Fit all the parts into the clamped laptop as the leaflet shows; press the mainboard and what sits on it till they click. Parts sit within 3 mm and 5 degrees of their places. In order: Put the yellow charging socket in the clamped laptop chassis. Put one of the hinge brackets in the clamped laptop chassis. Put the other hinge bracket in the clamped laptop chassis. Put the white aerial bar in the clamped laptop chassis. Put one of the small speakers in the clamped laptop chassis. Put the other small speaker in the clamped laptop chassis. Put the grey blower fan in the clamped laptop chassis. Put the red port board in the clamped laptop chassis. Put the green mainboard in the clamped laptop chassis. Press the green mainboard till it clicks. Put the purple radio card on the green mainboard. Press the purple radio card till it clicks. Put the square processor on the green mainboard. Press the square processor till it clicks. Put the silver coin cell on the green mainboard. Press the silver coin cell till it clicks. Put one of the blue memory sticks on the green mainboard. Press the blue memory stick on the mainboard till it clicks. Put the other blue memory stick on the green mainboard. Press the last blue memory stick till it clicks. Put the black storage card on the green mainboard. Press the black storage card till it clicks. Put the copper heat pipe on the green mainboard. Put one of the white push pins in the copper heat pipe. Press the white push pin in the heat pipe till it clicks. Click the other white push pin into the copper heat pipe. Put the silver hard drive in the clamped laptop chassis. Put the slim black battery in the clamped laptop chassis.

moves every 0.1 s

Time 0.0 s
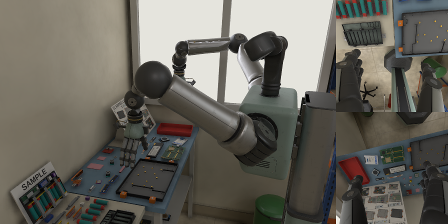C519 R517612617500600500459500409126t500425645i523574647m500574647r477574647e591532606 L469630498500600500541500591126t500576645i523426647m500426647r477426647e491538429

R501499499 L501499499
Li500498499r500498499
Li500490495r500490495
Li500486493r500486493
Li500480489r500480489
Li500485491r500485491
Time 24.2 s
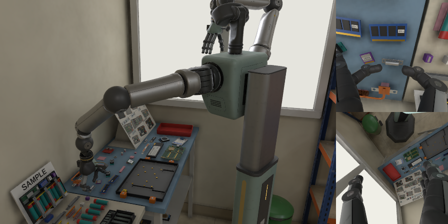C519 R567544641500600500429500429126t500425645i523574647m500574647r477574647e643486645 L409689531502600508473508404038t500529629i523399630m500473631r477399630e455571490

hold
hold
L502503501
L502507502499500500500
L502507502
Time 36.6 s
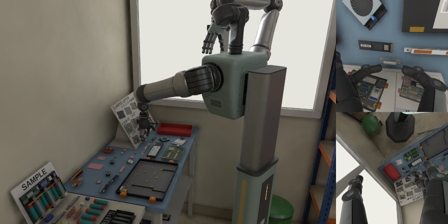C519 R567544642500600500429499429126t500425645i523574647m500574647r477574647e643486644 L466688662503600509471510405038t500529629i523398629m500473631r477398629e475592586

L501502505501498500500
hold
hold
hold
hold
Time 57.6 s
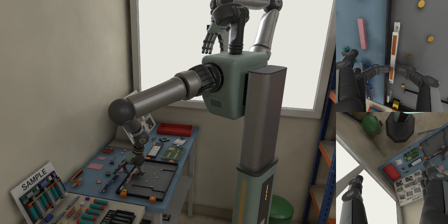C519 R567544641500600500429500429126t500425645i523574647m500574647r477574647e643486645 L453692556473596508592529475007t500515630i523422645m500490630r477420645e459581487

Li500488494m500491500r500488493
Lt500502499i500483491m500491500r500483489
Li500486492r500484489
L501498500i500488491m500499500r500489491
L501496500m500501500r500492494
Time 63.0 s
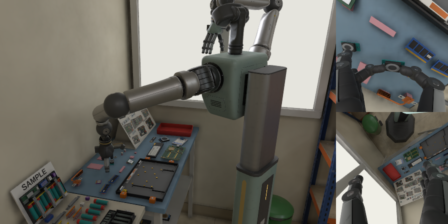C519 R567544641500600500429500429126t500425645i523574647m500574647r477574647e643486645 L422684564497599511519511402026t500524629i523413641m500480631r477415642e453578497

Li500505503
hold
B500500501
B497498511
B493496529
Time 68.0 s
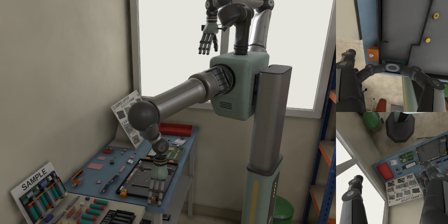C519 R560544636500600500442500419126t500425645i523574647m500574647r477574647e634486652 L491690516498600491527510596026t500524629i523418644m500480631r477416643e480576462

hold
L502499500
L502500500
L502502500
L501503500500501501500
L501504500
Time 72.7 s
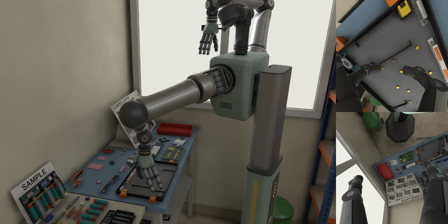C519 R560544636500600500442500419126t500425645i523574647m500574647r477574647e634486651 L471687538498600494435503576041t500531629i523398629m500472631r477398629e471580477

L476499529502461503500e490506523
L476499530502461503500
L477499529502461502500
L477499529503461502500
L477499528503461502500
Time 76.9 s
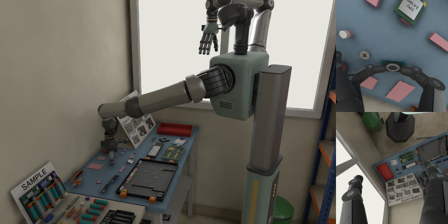C519 R560544636500600500442499419126t500425645i523574647m500574647r477574647e634486652 L422692594499600504517504402026t500525628i523400631m500481630r477400631e466594538

L501498499i500504504r500504504
L501496499i500506505m500506498r500506505
L501492500t500495498i500506505m500508497r500506505
L501488500t500494497m500509496
L501485499
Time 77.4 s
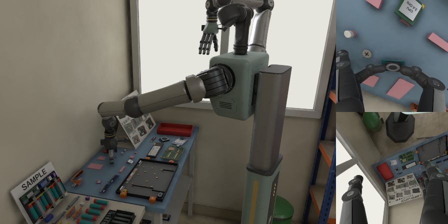C519 R560544636500600500442499419126t500425645i523574647m500574647r477574647e634486652 L422690594499600504517504402026t500525629i523407637m500481631r477407637e465593537

L501481498t500493497i500502501m500510495r500502501
L501483499i500502501r500502501
hold
Li500505503r500505503
hold
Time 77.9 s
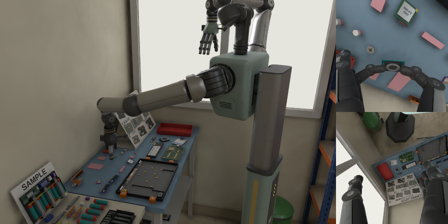C519 R560544636500600500442499419126t500425645i523574647m500574647r477574647e634486652 L422684594499600504517504402026t500525629i523411640m500481631r477411640e464591535

Li500506503r500506503
L506498498
L515497496501501500500i500504502r500504502
L525497493501503500500i500504502r500504502e496500478
L534499491501505500500e495497475
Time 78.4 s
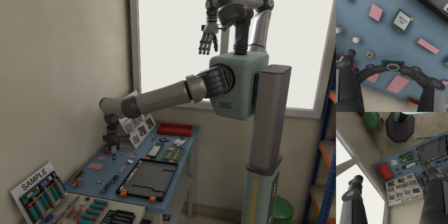C519 R560544636500600500442499419126t500425645i523574647m500574647r477574647e634486652 L426683593499600504516505401026t500525629i523418643m500481631r477418643e463591529

L542501490501506499500e495494474
L548502489501507499500i500503501r500503501e498498472
L551501488502508499500e500503474
L552501488502508499500
L552502489502508499500
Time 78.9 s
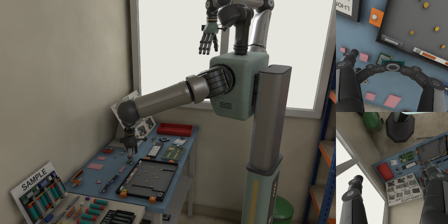C519 R560544636500600500442499419126t500425645i523574647m500574647r477574647e634486651 L453685587500600507502507400026t500525629i523423645m500481631r477423645e463591513

L552501489502508499500
L552501488502508499500
L552502488502508499500
L552502489501508500500
L552501489501508500500e503506497
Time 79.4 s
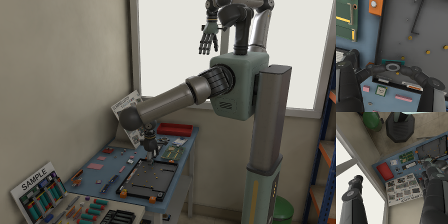C519 R560544636500600500442499419126t500425645i523574647m500574647r477574647e634486651 L481686582502599510487510401026t500525629i523423645m500481631r477423645e465596506

L550501489502508500500
L545501490502507500500
L539502491501506499500
L532501492501505499500
L525502494501504500500
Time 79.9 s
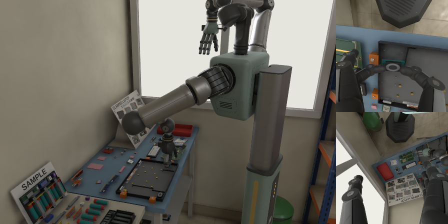C519 R560544636500600500442499419126t500425645i523574647m500574647r477574647e634486652 L503687578504599513475513404026t500525629i523423645m500481631r477423645e467600505

L518505496
L510505498
L505502499
hold
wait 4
L500500499
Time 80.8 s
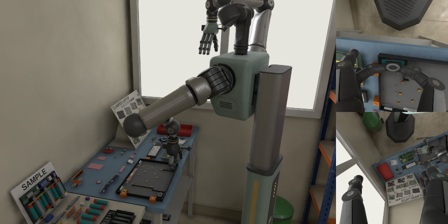C519 R560544636500600500442499419126t500425645i523574647m500574647r477574647e634486652 L508689577504599513473513405026t500525629i523423645m500481631r477423645e469602506

hold
hold
L500499500
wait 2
L501500501
L501501502
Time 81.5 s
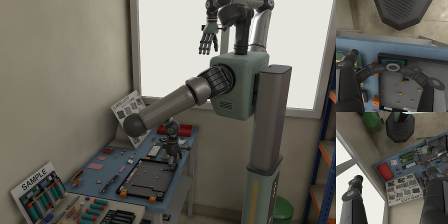C519 R560544636500600500442499419126t500425645i523574647m500574647r477574647e634486652 L508689577504599513473513405026t500525629i523423645m500481631r477423645e469602506

L501502502
L501503500
L501504499
L500504499
hold
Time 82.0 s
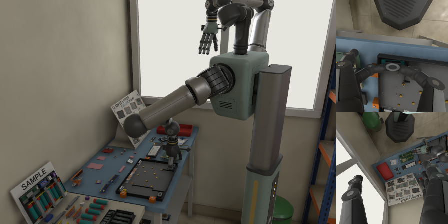C519 R560544636500600500442499419126t500425645i523574647m500574647r477574647e634486652 L508691577504599513473513405026t500525629i523423645m500481631r477423645e469603506

hold
hold
Lt500496498m500505498
Lt500499500m500501500
Lt500501500m500499500
hold
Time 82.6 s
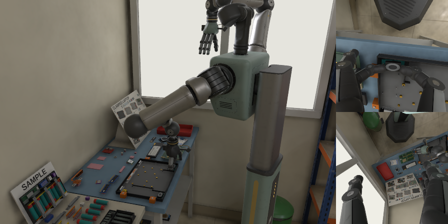C519 R560544636500600500442499419126t500425645i523574647m500574647r477574647e634486652 L508691577504599513473513405026t500525629i523423645m500480631r477423645e469603506

Lt500502500m500498500
Lt500503500i500495498m500496500r500495498
Lt500505500i500487493m500493500r500487493
Lt500503500i500486492r500486492
Li500487492m500497500r500487492
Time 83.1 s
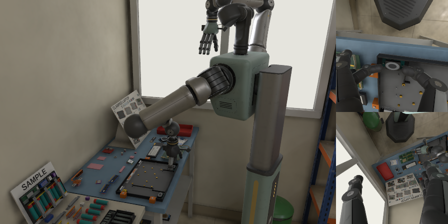C519 R560544636500600500442499419126t500425645i523574647m500574647r477574647e634486652 L508691577504599513473513405037t500529629i523410639m500474631r477410639e469603506

Li500488492r500488492
Li500490492r500490492
Li500493494r500493494
L501498500
L501497500
L501494500
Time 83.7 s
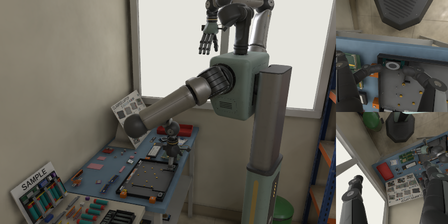C519 R560544636500600500442499419126t500425645i523574647m500574647r477574647e634486652 L508690577504599513474513405038t500529629i523401632m500473631r477401632e469603506

L501490500
L500491500
L500495500
Li500496496r500496496
hold
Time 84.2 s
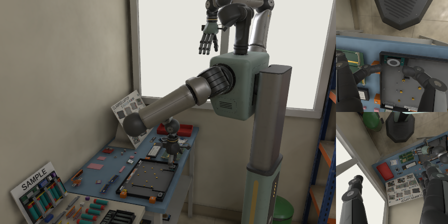C519 R560544636500600500442499419126t500425645i523574647m500574647r477574647e634486652 L508687577504599513473513405038t500529629i523401632m500473631r477401632e468602507

hold
hold
L501495499e496493502
L501491499e494489504
L501492500e495492504
hold
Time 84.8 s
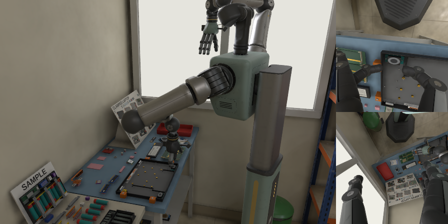C519 R560544636500600500442499419126t500425645i523574647m500574647r477574647e634486652 L508685577504599513473514405038t500529629i523401632m500473631r477401632e467599508

hold
hold
B503499495
B511497481
L500500500 B521494463
L499500502500500500500 B528491451
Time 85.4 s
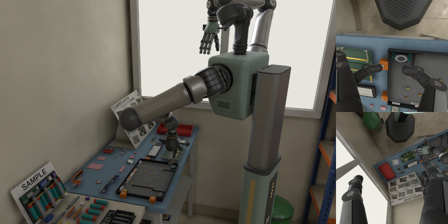C519 R562544640500600500437500422126t500425645i523574647m500574647r477574647e636486653 L507685585504599513468514406038t500529629i523401632m500473631r477401632e461599519

B530490450
B524492459
B513496477
hold
hold
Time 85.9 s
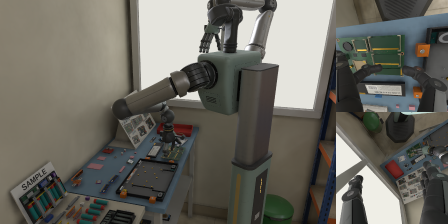C519 R565545655500600499428499430126t500425645i523574647m500574647r477574647e642486656 L504685606506599512457513411038t500529629i523401632m500473631r477401632e451599543

L501499495
hold
hold
hold
hold
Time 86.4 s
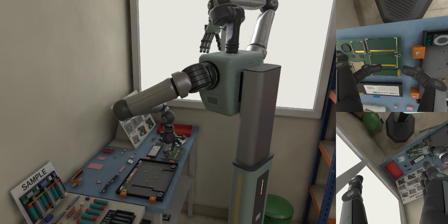C519 R565545653500600499429499430126t500425645i523574647m500574647r477574647e641486655 L504685604506599512457514411038t500529629i523401632m500473631r477401632e452599542

hold
hold
L500499500500501500500t500499500i500496497m500501500r500496497
L498498510500505501500t500496500m500504500e498494513
L496498521500512502500t500492500m500508500e497488525
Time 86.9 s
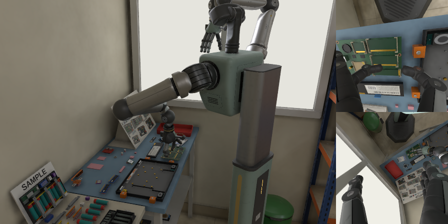C519 R566544652500600500429500430126t500425645i523574647m500574647r477574647e641486655 L504685605506599513455514412036t500528629i523399631m500475631r477399631e451598544

L494498529499524503500t500490500m500510500e499488533
L493499533498535503500t500491500m500505500e501484540
L493500534498539503500t500499500e502480543
L493500534499540503500t500502499i500501501m500504498r500501501e505483540
L492500534499540503500i500500499m500502500r500500499e508487537
